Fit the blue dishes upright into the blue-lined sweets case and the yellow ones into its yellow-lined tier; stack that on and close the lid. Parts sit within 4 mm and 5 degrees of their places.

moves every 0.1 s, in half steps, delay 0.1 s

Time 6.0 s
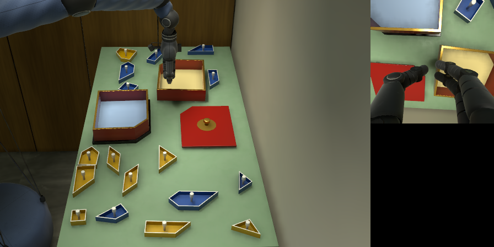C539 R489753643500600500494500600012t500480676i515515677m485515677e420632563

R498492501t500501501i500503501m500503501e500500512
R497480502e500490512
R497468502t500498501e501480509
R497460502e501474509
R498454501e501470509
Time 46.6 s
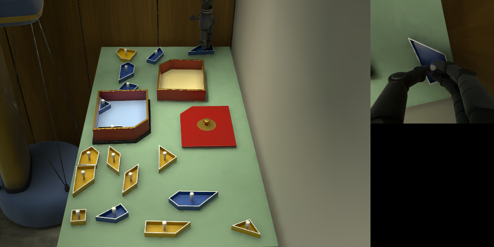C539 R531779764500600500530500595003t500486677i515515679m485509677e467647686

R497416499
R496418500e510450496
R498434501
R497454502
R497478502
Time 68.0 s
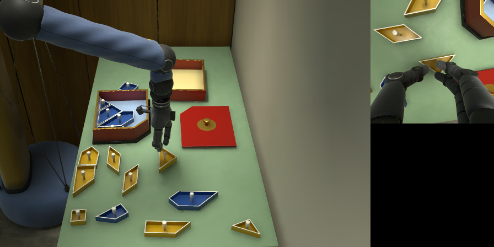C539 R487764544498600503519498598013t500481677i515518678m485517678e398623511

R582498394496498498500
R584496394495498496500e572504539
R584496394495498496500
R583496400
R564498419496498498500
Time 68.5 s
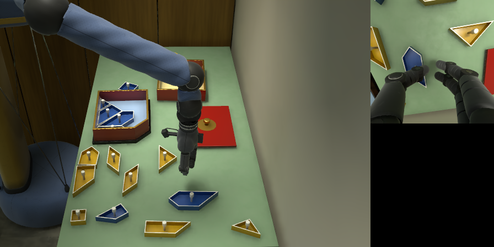C539 R510764515499600502517498598013t500481677i515518678m485517678e414624520

R546496442
R523496469
hold
hold
hold
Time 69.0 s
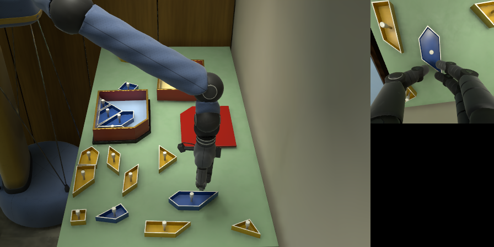C539 R521764501500600501516499599013t500481677i515518678m485517678e425627528

R498496504
hold
hold
R498496504
hold
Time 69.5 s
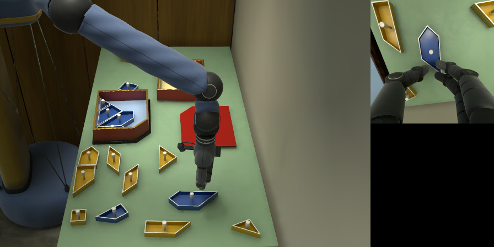C539 R521764501500600501516499599013t500481677i515518678m485517678e425627528

hold
hold
R486502500
R473512498
R464532499
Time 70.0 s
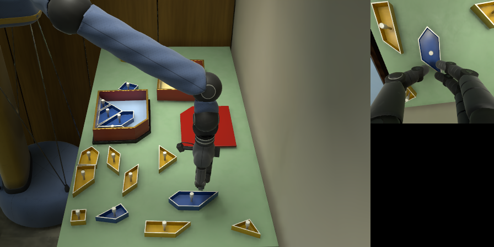C539 R520765501500600500516500599013t500481677i515518678m485517678e424627528

R466548498500502500500
R477552501
R492546503e524530523
R497530502
R497514502
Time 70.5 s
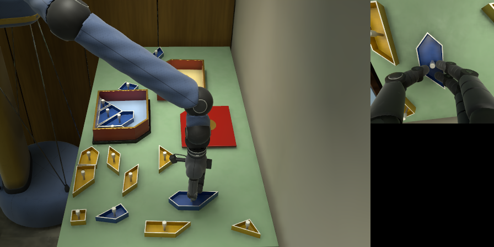C539 R515778501500600500517500599013t500481677i515518678m485517678e423632527

hold
hold
hold
hold
Rt500505500i500495500m500496500
Rt500506500m500495500
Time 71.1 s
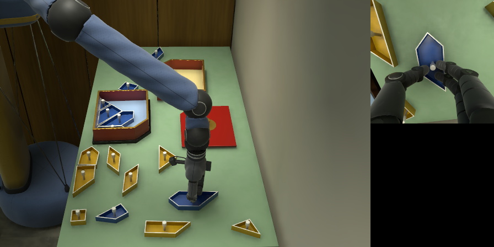C539 R515779501500600500517500599013t500481677i515518678m485517678e424633528

Rt500506500i500494500m500495500
Rt500501500i500499500m500495500
Rt500500499i500500499m500495500
Rt500503499i500496499m500499500
Rt500506498i500494498m500499499
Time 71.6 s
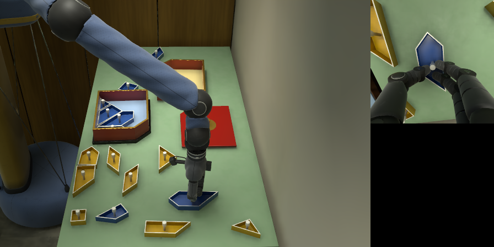C539 R515779501500600500517500599005t500485677i515515679m485510678e424633528

hold
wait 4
R496494500
hold
hold
hold
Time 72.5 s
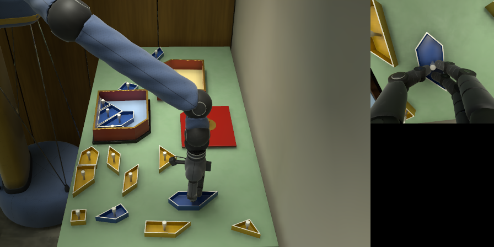C539 R515779501500600500517500599003t500486677i515515679m485509677e424632528

R497492502
R497484502
R497458502
R497432502
R496416500
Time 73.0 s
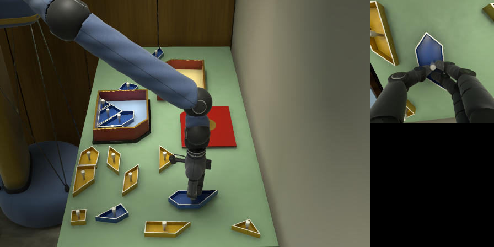C539 R515776501500600500517500599003t500486677i515515679m485509677e422631526

R496416500
R496432500
R499452503
R499476503
hold
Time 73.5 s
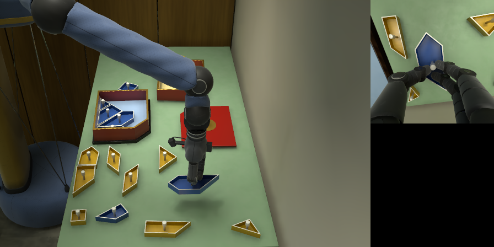C539 R514758501500600500517500599003t500486677i515515679m485509677e416623521

R497496502
R496494500
hold
hold
R483494525500488500500e501494502
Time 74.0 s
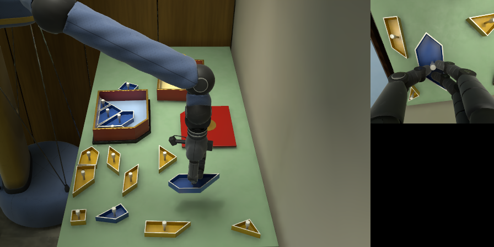C539 R515757501500600500517500599003t500486677i515515679m485509677e416623522

R468496554498474501500
R450494582498460501500
R439494602500448500500
R433494611500442500500
R430496613501440502500
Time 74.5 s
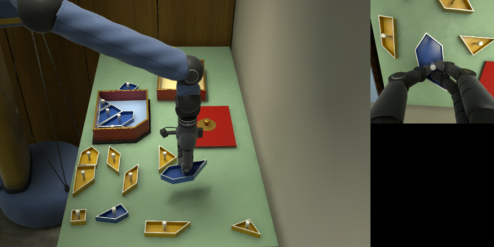C539 R506757516500600499489501599003t500487677i515515679m485509677e407621516

R433498614502440503500
R434498613502442503500
R434498613500442504500
R431496615502440503500
R431496615502440503500
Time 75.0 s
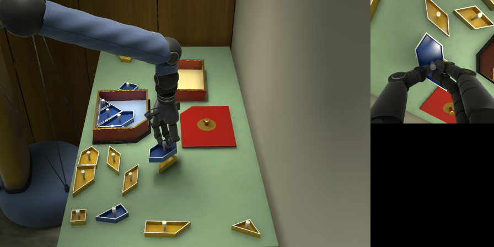C539 R488757546499600498439501579003t500487677i515515679m485509677e399621512

R430496613502442503500
R433498614502442503500
R434498613502442503500e530496514
R434496613500442504500
R434496613500442504500
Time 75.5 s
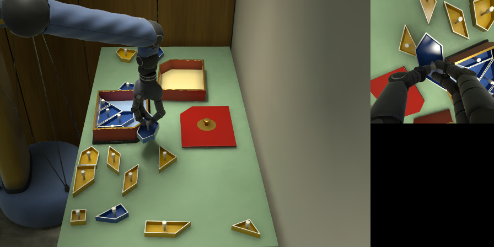C539 R470758576499600497407500536003t500487677i515515679m485509677e402622513

R430498613503440505500
R432496612503442505500e556498533
R432496612502442503500e567494543
R434496613502442503500
R434496613502442506500
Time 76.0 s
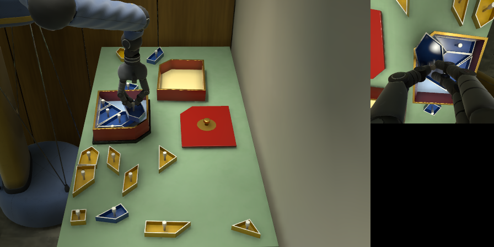C539 R452758606498600496402497482003t500487677i515515679m485509677e417621522

R437498609502444506500
R447498588502454503500e566508560
R460496563502466503500e546506542
R477496534501482502500e522504519
hold
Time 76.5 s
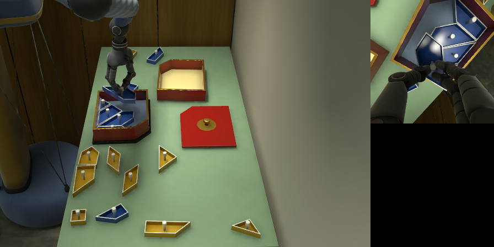C539 R438758631496600495420494440003t500487677i515515679m485509677e438623539

hold
hold
hold
hold
hold
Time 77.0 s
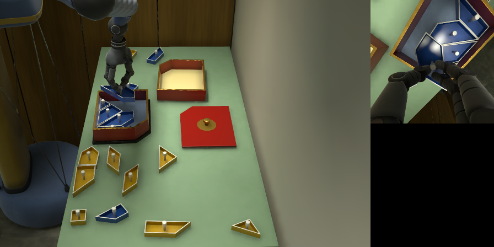C539 R437758632496600496421494438003t500487677i515515679m485509677e439623540

R499498503
hold
hold
hold
R496508500501500497500
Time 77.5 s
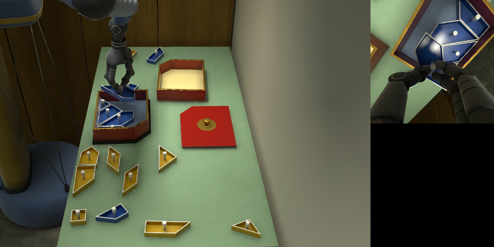C539 R437758632496600496421494439003t500487677i515515679m485509677e439623541

R494522502
R493536504
R495544508e507522507
R497542507
R498532504e492530495
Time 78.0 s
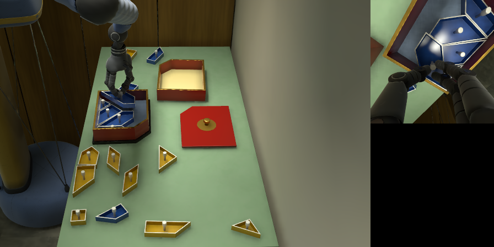C539 R437767633497600496421495439003t500487677i515515679m485509677e440627542

R496526500e484534486
R490522499e483534487
R491516501e488520489
R494508502
R498502504
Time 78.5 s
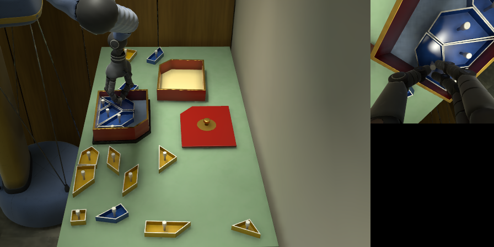C539 R436774632497600496421495439003t500487677i515515679m485509677e439635542

R498500504
hold
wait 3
R497498502t500503499i500495498
Rt500501500i500498500
Rt500499500i500501500m500501500
